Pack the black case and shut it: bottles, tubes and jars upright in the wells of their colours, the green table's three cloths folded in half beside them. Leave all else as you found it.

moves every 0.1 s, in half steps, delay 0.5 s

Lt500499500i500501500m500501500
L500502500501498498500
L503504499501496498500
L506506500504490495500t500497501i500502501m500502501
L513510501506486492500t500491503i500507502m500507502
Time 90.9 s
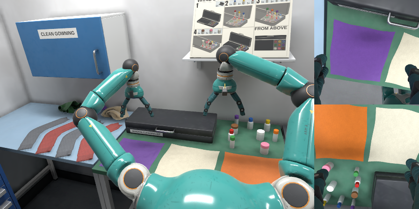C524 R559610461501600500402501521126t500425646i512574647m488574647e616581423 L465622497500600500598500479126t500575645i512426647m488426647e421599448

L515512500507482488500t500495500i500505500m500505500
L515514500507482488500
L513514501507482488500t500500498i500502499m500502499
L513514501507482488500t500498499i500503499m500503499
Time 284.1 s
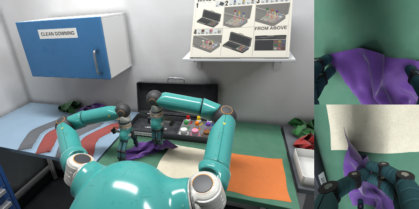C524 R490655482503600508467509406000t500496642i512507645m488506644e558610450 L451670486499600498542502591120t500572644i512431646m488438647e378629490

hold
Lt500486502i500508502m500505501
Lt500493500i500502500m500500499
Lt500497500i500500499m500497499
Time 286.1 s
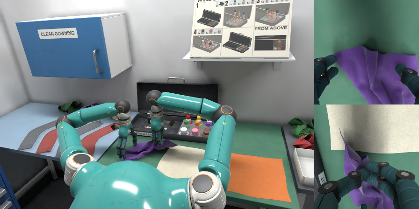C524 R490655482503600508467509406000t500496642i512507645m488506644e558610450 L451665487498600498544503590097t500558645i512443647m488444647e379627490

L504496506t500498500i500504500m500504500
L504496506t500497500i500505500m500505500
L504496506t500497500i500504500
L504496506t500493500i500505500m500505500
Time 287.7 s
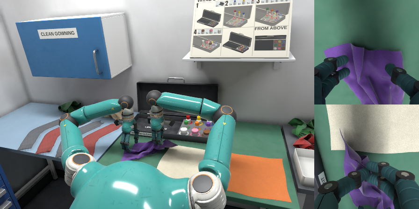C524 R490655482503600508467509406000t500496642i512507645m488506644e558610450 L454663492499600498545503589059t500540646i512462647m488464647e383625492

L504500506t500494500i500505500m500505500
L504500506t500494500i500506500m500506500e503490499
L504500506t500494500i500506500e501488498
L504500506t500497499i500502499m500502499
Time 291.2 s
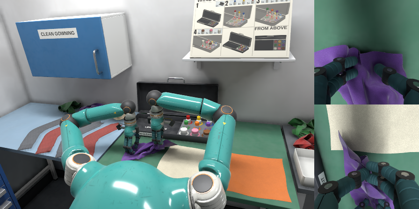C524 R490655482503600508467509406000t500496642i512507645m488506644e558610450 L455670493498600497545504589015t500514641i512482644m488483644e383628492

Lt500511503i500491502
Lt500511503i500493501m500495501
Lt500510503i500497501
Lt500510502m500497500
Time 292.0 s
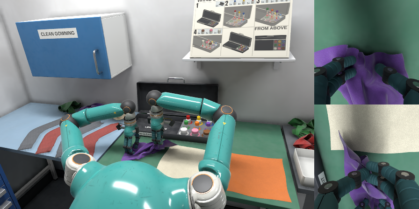C524 R490654482503600509467509406000t500496642i512507645m488506644e558610450 L455670493498600497545503589031t500523644i512474647m488475646e383627492

Lt500494499i500504499m500504499
Li500503500m500502500
Li500501500
Lt500500501m500500501
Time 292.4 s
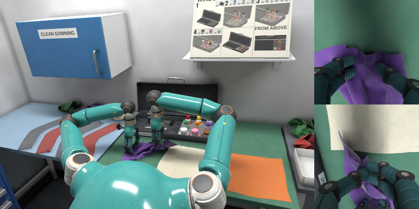C524 R490655482503600508467509406000t500496642i512507645m488506644e558610450 L456669493498600497545503589030t500523645i512475647m488476646e383627492

Li500499501
Lt500501501m500499501
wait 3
Lt500499500i500501500m500502500
L500504500497500501500t500497499i500503499m500503499
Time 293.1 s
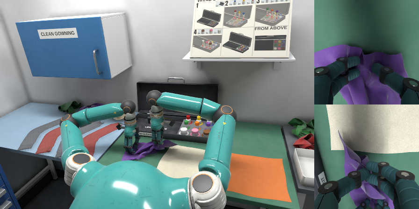C524 R490655482503600508467509406000t500496642i512507645m488506644e558610450 L456670493498600497545503589020t500518644i512480646m488481646e383627492

Lt500492497i500507498m500507498
Lt500487496i500510497m500510497
Lt500489496
Lt500494499
Lt500497500i500504500m500503500
Lt500500501i500502500m500501500
Lt500496499i500504499m500504499
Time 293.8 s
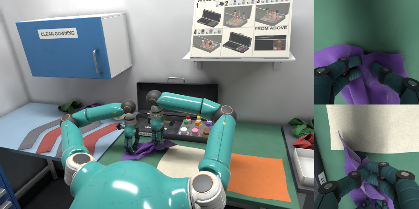C524 R490655482503600508467509406000t500496642i512507645m488506644e558610450 L456670493498600496545504589011t500513643i512484645m488485645e383627492

Lt500497499i500504499m500504499
Lt500492497i500507498m500508498
Lt500492497i500507498
Lt500489495i500510497m500511496
Lt500488494i500512496m500512495
L500502500t500488494i500512495m500512495
Lt500487494i500512495
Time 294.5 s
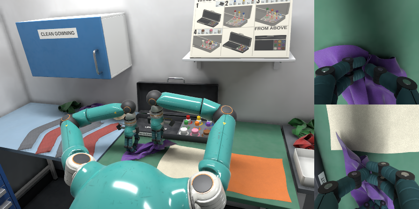C524 R490655482503600508467509406000t500496642i512507645m488506644e558610450 L455670493498600496545504589000t500505642i512491644m488491645e383628492

Lm500512495
Lt500487493
Li500513494m500513494
Lt500487493
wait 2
R500498500 L500500500
R500496500 L500496500
R500492500 L500488500
R500490500 L500480500
R499488502 L499476502
R499488502 L497476501
R501490503 L495478502500498500500
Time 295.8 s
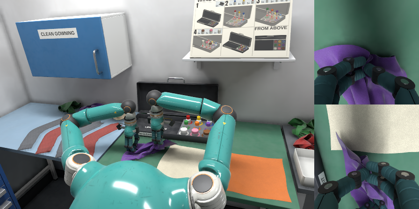C524 R490654482503600508467509406000t500496642i512507645m488506644e558610450 L456670493498600496545504589000t500504642i512491645m488492645e384627492

R502490501 L494478504503496499500
R500488500 L493478506503496499500
R499488502 L493478506503496499500
R498490504 L493480506503496499500
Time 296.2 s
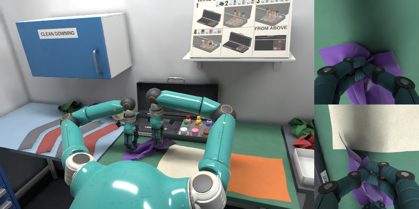C524 R490652482503600508467509406000t500496642i512507645m488506644e557609450 L455664493498600496545504589000t500504642i512491645m488493645e384625492

R499490502 L491480505503496499500
R499488502e497488497 L491480505500494500500e492484492
R499488502 L491480505500494500500e493476491
R498488504 L493478506503496499500e491482492
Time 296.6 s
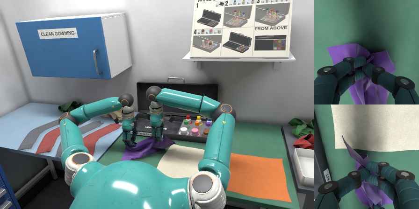C524 R490649482503600509467509406000t500496642i512507645m488506644e557608450 L454660494499600497542503590000t500504642i512491645m488493645e383624492

R498490504497500501500 L493478506503498499500e492484492
R499490502 L492480508503498499500e494486493
R499490502 L493480506503496499500
R498488504 L495478507
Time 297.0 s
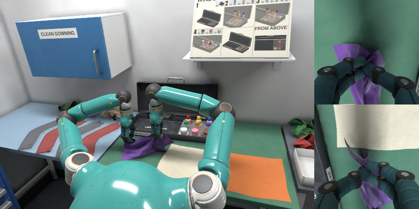C524 R490647483503600508467509406000t500496642i512507645m488506644e556606450 L452656495499600498539502592000t500504642i512491645m488493645e382621490

R498488504 L495478507
R498490504 L495480507503500499500
R498490504497500501500 L495478507503498499500e497482492
R498488504 L496478505502498501500e497480492
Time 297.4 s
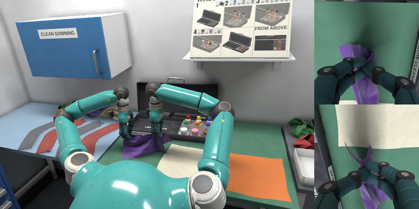C524 R490644483503600507467508406000t500496642i512507645m488506644e555605449 L450650497500600501536499593000t500504642i512491645m488493645e380617488

R501488503 L494478504502498501500e497482492
R501490503 L495478507503498499500
R498490504 L495478507
R498488504 L495480507
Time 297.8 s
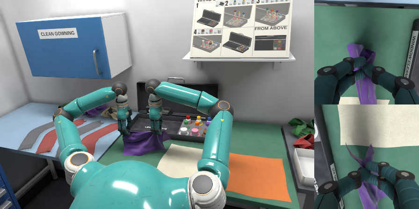C524 R489642484502600507467507406000t500496642i512507645m488506644e554604449 L449646498501600502536498593000t500504642i512491645m488493645e380616488

R498488504497500501500 L495480507503500499500e499484493
R499492502 L496482505e497484492
R499494502 L497486503502498501500e499484493
R499496502 L498492504e499494497
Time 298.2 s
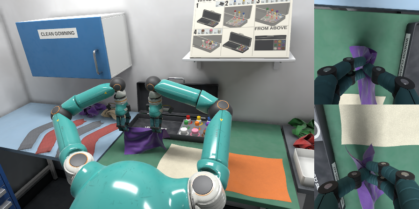C524 R489640485502600506467506406000t500496642i512507645m488506644e553603449 L448641499501600503534497594000t500504642i512491645m488493645e379612486

L499494502e498500499
R500498500 Le498500499
hold
hold
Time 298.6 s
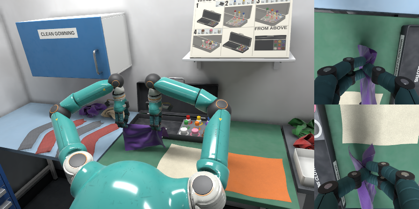C524 R489638485502600505467505406000t500496642i512507645m488506644e552603449 L447637501502600505534495594000t500504642i512491645m488493645e379609485

hold
hold
hold
hold
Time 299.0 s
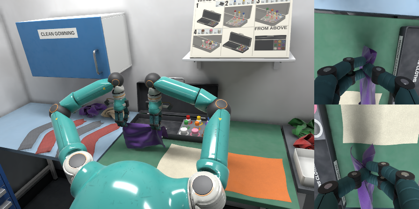C524 R489637486502600505467505406000t500496642i512507645m488506644e551602449 L447636501501600505534495594000t500504642i512491645m488493645e379608485

hold
hold
hold
R500496504503500499500 L500496506503500499500
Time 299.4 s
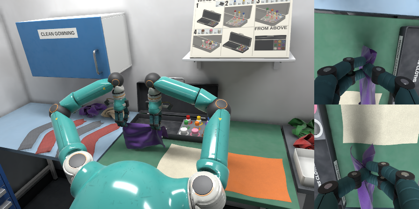C524 R489637486502600505467505406000t500496642i512507645m488506644e551602449 L447636501501600505534495594000t500504642i512491645m488493645e379608485

R502492512 L501490513503500497500
R501484522507500499500 L501482522508500497500e500490496
R504476532510500496500 L501476533510500496500e499482491
R504472536513500495500 L500474537512500497500e500484494
R504474536513500495500 L501474539512500497500
R505478539513500495500 L504478541513500495500
R509482541512500497500t500513493 L506484542513500495500
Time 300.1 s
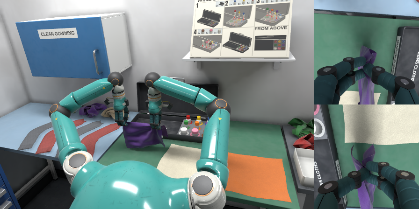C524 R489636487502600506467506406000t500496642i512507645m488506644e551602449 L447635502502600506534494594000t500504642i512491645m488493645e379608485

R513488542512500497500 L508488543512500497500
R514494543513500495500 L510492543512500497500
R514498543512500497500m500490495 L512496544512500497500
R514500543512500497500i500487494e496496498 L514500543512500497500
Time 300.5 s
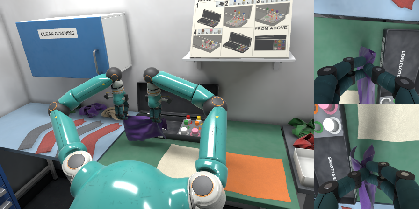C524 R490630494505599515467516407000t500496642i512507645m488506644e547598449 L447629510505599515533485593000t500504642i512491645m488493645e380605484

R514502543510500496500 L514502543511500494500
R515500541510500496500 L514502543511500494500
R515500541512500497500 L514500543512500497500
R517502542512500497500 L514502543512500497500e509498504
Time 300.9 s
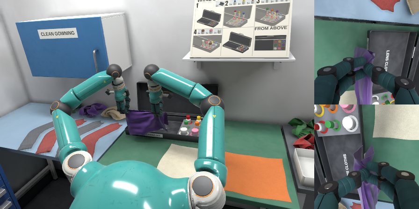C524 R493628505509596525468526409000t500496642i512507645m488506644e545598449 L449626521508597525533474591000t500504642i512491645m488493645e382605485

R516502544510500496500 L514502543510500496500
R514502543510502496500 L514502543510500496500
R514504543510500496500 L514504543510500496500
R517506542510500496500 L514504543510500496500
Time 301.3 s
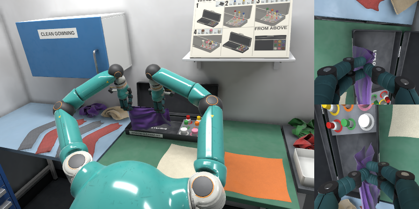C524 R495628514511594532469533411000t500496642i512507645m488506644e543598450 L452627530512594532532466589000t500504642i512491645m488493645e384606486

R517508542510500498500 L514506543510500498500
R517508542508500497500 L514508543510500498500
R517510542508500497500 L514510543508500497500
R515512541507500499500 L513512542506500496500
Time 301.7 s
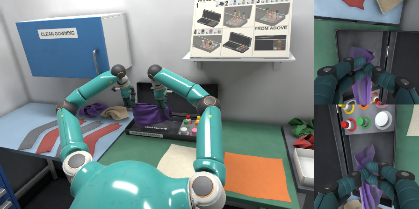C524 R499628524514591539469542414000t500496642i512507645m488506644e542599451 L456627539514591539531459586000t500504642i512491645m488493645e386607488

R515514541505500498500 L513514540505500498500
R515514541505500498500 L515514541507500499500
R517512542507500499500 L514512543507500499500
R515512541507500499500 L513512540505500498500
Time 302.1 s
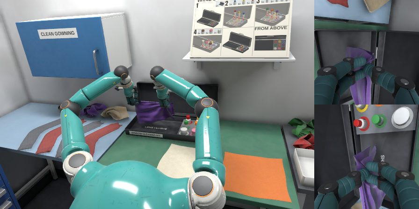C524 R503630534517587546471549418000t500496642i512507645m488506644e539602453 L459628551516587546530451582000t500504642i512491645m488493645e391609490

R514510534505500498500 L512510533505500498500
R511508526 L508508527
R506506518503502499500 L506506518503500499500
R504504510503502499500 L504504510503500499500
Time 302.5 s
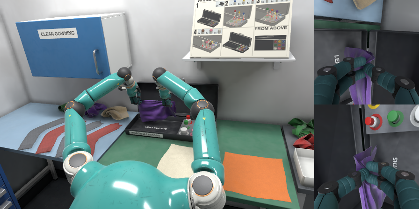C524 R506632543517586549472552419000t500496642i512507645m488506644e536605454 L462631559517585549529448580000t500504642i512491645m488493645e394610492

R502502505
hold
hold
hold
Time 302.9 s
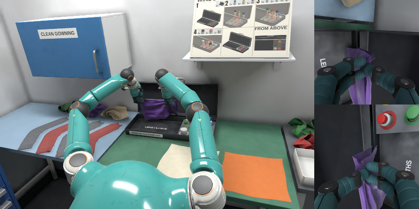C524 R509634550518584552472555421000t500496642i512507645m488506644e531607456 L465633567518584552528445579000t500504642i512491645m488493645e398612494

hold
hold
hold
hold
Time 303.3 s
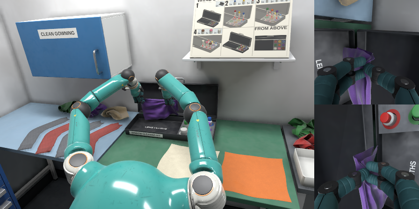C524 R509635552519583553472556422000t500496642i512507645m488506644e530608456 L465634568519583553528444578000t500504642i512491645m488493645e399613494

hold
hold
R501502503 L500502504
R504504506503500499500 L501504507503500499500
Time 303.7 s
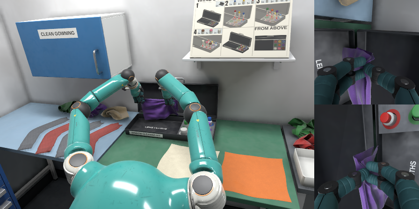C524 R509635552519583553472556422000t500496642i512507645m488506644e530608456 L465634568519583553528444578000t500504642i512491645m488493645e399613494

R506510511505500498500 L503510512505500498500
R507516514505500498500 L503516514505500498500
R503520508e509504499 L503522508
R500522500 L500522500
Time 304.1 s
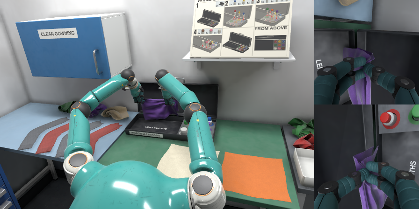C524 R509635552519583553472556422000t500496642i512507645m488506644e530608456 L465634568519583553528444578000t500504642i512491645m488493645e399613494

R499520493 L497520492
R497520488497500501500 L495520487497500501500
R495520485495500502500 L493520486495500502500
R494520484495500502500 L494520484495500502500
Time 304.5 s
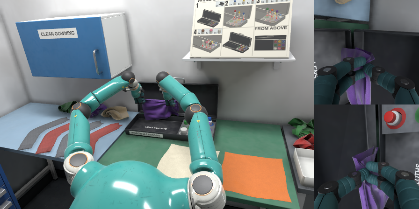C524 R510638554520581555473559424000t500496642i512507645m488506644e530610457 L466636571520581555527441576000t500504642i512491645m488493645e399614495

R494518482495500502500 L492518483495500502500
R494516482495500502500 L493516482493500501500
R494516482492500503500 L494516482493500501500
R494518482492500503500 L494518484492500503500
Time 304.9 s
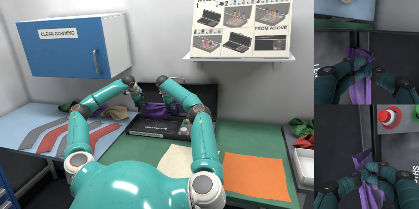C524 R510643552519582554472557423000t500496642i512507645m488506644e535611457 L465642568519582554528443577000t500504642i512491645m488493645e396616495

R494518482492500503500 L492518483492500503500
R496516483492500503500 L492518483492500503500
R494516484493500501500 L494516484492500503500
R494518484493500501500 L494516484492500503500
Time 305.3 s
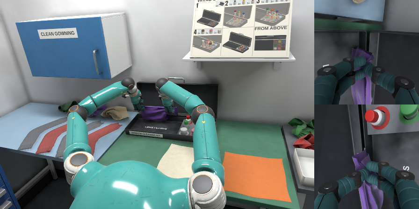C524 R508646549518584551472554421000t500496642i512507645m488506644e537611457 L464645565518584551528446579000t500504642i512491645m488493645e394617494

R495516485492500503500 L495514487493500501500
R498510488 L496512490
R499508493497500501500 L497508492497500501500
L498504495
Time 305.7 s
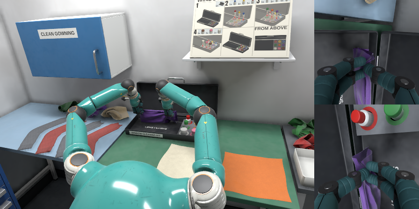C524 R507650545516587546471549418000t500496642i512507645m488506644e539613457 L462649561516588546530452582000t500504642i512491645m488493645e393618494

hold
R500500500
hold
hold
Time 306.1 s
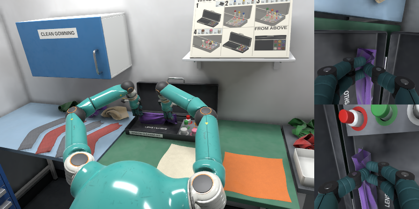C524 R506653542515589542470545416000t500496642i512507645m488506644e541614457 L461652558515590542530456584000t500504642i512491645m488493645e392619494

hold
R500502496497500501500 L499502497497500501500
R499504493495500502500 L496504494495500502500
R497506488492500503500 L494506489492500503500
R494510482490500502500 L493510482490500502500
R493512480488500503500 L493512480490500504500
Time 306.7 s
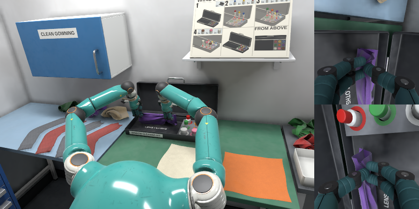C524 R506654542515590542470544416000t500496642i512507645m488506644e541614457 L461652558515590542530456584000t500504642i512491645m488493645e392619494

R493512482488500503500 L493512482490500504500
R494514484490500504500 L492514483488500503500
R494516482490500504500 L493518486488500503500
R496518483490500504500 L495518485490500504500
